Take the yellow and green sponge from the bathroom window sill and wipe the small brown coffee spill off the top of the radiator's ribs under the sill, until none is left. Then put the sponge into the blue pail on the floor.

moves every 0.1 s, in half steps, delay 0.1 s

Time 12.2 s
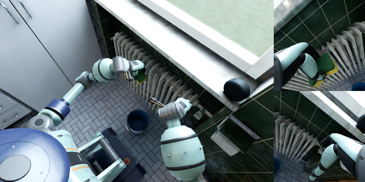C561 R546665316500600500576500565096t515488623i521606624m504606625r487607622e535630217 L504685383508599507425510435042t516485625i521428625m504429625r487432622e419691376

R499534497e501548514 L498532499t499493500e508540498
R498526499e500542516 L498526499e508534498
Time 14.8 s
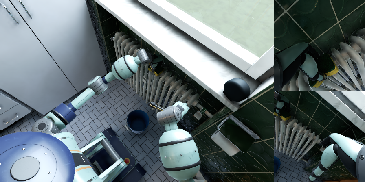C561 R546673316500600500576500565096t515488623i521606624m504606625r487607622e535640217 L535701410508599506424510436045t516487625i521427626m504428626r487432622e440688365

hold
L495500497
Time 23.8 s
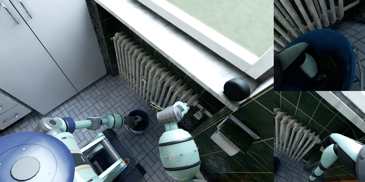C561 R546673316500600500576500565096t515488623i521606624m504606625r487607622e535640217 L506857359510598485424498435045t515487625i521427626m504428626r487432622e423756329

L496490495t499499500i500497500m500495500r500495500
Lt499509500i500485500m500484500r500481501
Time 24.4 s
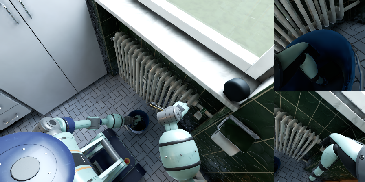C561 R546673316500600500576500565096t515488623i521606624m504606625r487607622e535640217 L506856359510598485424498435082t515501624i521404626m504405626r488407622e421756330

L498456499t500501500m500499500
L498436499r500499500e459502530
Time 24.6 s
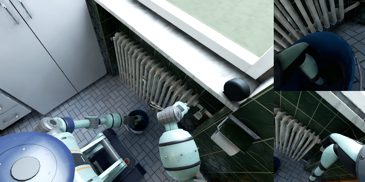C561 R546673316500600500576500565096t515488623i521606624m504606625r487607622e535640217 L506853359510598485424498435086t515504624i521403625m504403625r488403622e419757331

L498416499e451500535
L499402497500498500500e456496535
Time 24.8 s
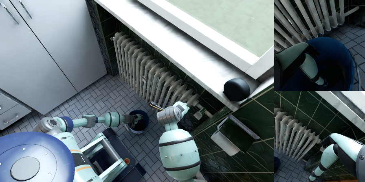C561 R546673316500600500576500565096t515488623i521606624m504606625r487607622e535640217 L506846359510598486424498435086t515504624i521403626m504403625r488402621e413758334

L501390498
L501394498
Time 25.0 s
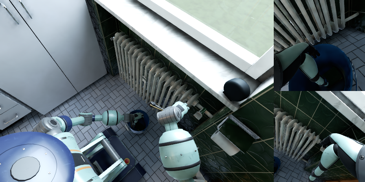C561 R546673316500600500576500565096t515488623i521606624m504606625r487607622e535640217 L506835359510599486425498434086t515504624i521403626m504403625r488402622e406758337

L500406500
L500420500
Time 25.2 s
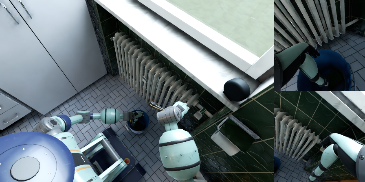C561 R546673316500600500576500565096t515488623i521606624m504606625r487607622e535640217 L506825359510598486425498434086t515504624i521403626m504403625r488402622e402757341

L500442500
L500460500
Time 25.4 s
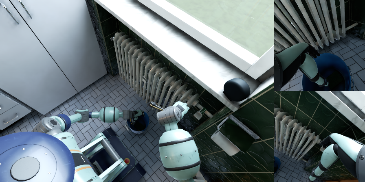C561 R546673316500600500576500565096t515488623i521606624m504606625r487607622e535640217 L506817359510598486425498434086t515504624i521403626m504403625r488402622e400756343

hold
hold
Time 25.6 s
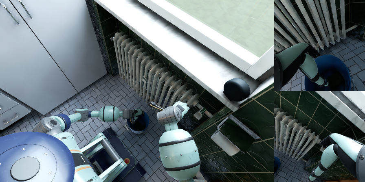C561 R546673316500600500576500565096t515488623i521606624m504606625r487607622e535640217 L506814359510598486425498434086t515504624i521403626m504403625r488402622e399756344

L499498497
hold
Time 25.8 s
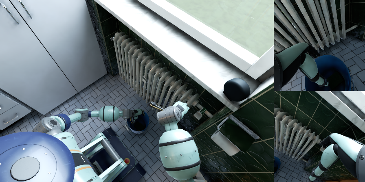C561 R546673316500600500576500565096t515488623i521606624m504606625r487607622e535640217 L506814359510598486425498434086t515504624i521403626m504403625r488402622e399756344

hold
hold
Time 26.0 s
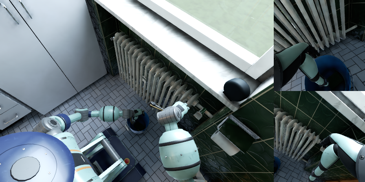C561 R546673316500600500576500565096t515488623i521606624m504606625r487607622e535640217 L506814359510598485424498434086t515504624i521403626m504403625r488402622e399756344

hold
hold
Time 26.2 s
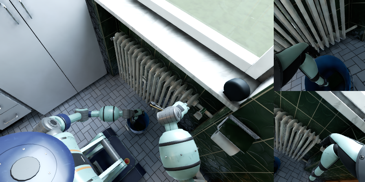C561 R546673316500600500576500565096t515488623i521606624m504606625r487607622e535640217 L506814359510598485424498434086t515504624i521403626m504403625r488402622e399756344

hold
hold
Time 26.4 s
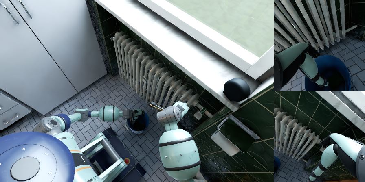C561 R546673316500600500576500565096t515488623i521606624m504606625r487607622e535640217 L506814359510598485424498435086t515504624i521403626m504403625r488402622e399756344

hold
hold
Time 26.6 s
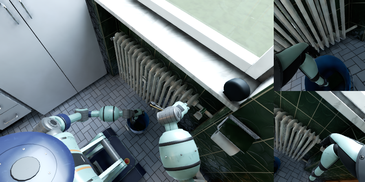C561 R546673316500600500576500565096t515488623i521606624m504606625r487607622e535640217 L506814359510598485424498435086t515504624i521403626m504403625r488402622e399756344

hold
hold
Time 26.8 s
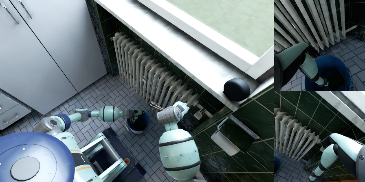C561 R546673316500600500576500565096t515488623i521606624m504606625r487607622e535640217 L506814359510598485424498435086t515504624i521403626m504403625r488402622e399756344

hold
hold
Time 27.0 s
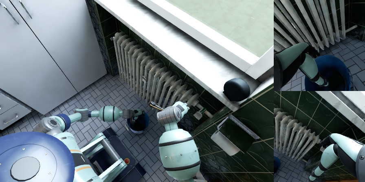C561 R546673316500600500576500565096t515488623i521606624m504606625r487607622e535640217 L506814359510598485424498435086t515504624i521403626m504403625r488402622e399756344

done
